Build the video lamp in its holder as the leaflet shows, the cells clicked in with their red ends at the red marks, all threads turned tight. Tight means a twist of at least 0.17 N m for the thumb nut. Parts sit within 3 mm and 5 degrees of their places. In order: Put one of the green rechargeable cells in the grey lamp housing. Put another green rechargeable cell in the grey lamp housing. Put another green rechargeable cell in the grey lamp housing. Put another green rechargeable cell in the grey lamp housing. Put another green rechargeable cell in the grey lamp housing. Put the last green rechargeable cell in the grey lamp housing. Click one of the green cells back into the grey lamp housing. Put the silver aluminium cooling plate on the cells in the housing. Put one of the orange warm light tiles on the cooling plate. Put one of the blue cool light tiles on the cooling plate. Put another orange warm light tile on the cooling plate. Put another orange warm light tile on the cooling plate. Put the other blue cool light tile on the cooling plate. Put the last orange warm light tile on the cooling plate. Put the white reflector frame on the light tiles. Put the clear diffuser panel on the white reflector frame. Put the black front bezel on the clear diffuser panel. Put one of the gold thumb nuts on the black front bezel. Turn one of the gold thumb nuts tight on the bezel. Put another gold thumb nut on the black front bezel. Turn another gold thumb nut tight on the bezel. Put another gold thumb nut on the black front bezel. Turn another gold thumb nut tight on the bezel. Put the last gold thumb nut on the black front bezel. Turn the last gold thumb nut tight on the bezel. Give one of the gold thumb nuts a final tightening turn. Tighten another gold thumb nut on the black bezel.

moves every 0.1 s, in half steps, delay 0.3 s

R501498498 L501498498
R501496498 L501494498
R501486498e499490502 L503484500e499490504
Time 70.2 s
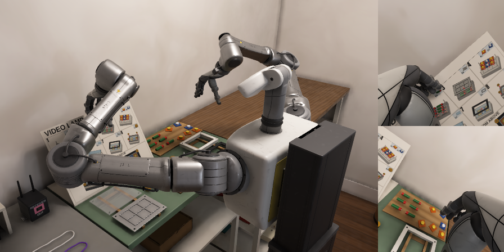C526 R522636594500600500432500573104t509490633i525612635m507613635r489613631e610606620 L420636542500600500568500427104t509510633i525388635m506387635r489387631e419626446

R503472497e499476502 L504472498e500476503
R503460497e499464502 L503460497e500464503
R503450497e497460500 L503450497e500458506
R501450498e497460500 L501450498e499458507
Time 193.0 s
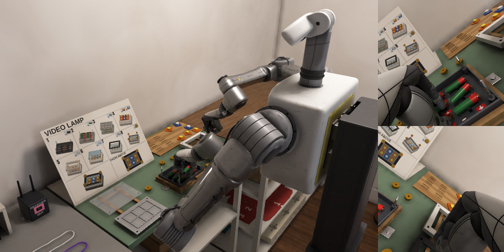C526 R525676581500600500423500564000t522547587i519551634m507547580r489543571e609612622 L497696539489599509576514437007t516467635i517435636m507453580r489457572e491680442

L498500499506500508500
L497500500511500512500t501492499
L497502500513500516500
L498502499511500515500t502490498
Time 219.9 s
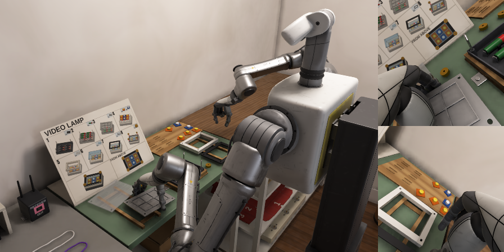C526 R541675614500600500423500564021t514524634i517577636m507547580r489543572e640596621 L467702506498600500575502434104t508515631i525383633m507383634r489385631e500681406

L500496497t500478504i500512503m500507501r500505501
L500490497t500478504
L500484500t499478504
L501480498t499478504
L501484498t499477504r501504501
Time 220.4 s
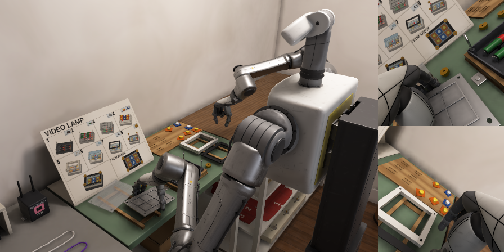C526 R541675614500600500423500564021t514524634i517577636m507547580r489543572e640596621 L467702506498600500575501434104t508512632i525384633m507384634r489384631e500681406

Lt499477504
L501496498t499477504
Lt499477504
Lt499477504
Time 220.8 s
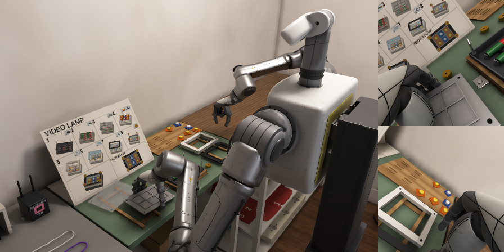C526 R541675614500600500423500564021t514524634i517577636m507547580r489543572e641596621 L467699506498600500575501434104t508513632i525385633m507384634r489385630e499680407

L500496497t499477504
L500494497t499478504
L497492487501498498500t499478504
L495490475504498498500t499477504
L489492460505498497500t499477504
L487494447507498495500t499478504
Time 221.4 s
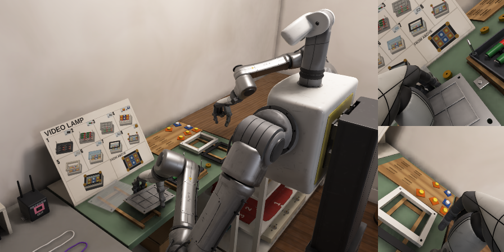C526 R541675614500600500423500564021t514524634i517577636m507547580r489543572e641596621 L467699505499600500575501434104t508513632i525385633m507384634r489385630e499680406

L484496442508498494500t499478504
L484498442508496494500t499478504e510474435
L486498449505496494500t499478504e509474445
L488500458504498495500t499505499i500499501m500503502r499504500
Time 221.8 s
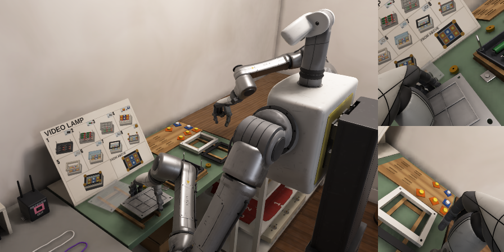C526 R541675614500600500423500564021t514524634i517577636m507547580r489543572e641596621 L464698497502600505576502435104t508513632i525385633m507384634r489385630e502677395

L492504475t498516497i500497500m500498501r499500500
L499506489t497519496i500493499m500496501r499497500
Lt499510497m499496500
Lt500502499
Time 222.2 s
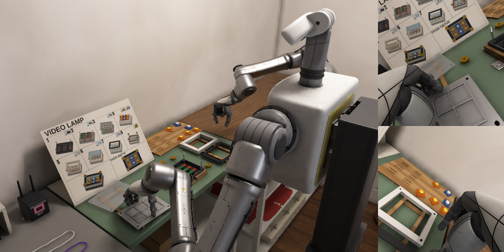C526 R541675614500600500423500564021t514524634i517577636m507547580r489543572e640596621 L462698487506599509578501437092t510499635i525392636m507390635r489390631e504673385

L498500499500500500500t500498501m499497500
hold
L501498498
Lm500501500
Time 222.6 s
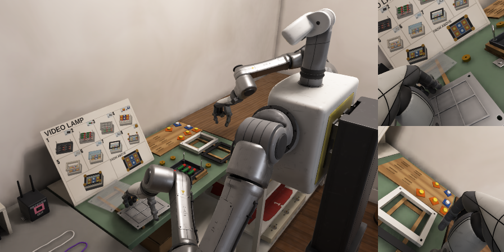C526 R541675614500600500423500564021t514524634i517577636m507547580r489543572e640596621 L462698487505599509578502437104t508513632i525387635m507387635r488386631e505673385

hold
Lt500503498i500497498m500498498r500497498
L500496500t499508496i500494496m500494496r500494496
L499496502497504503500t499507496i500493496m500493496r500493496
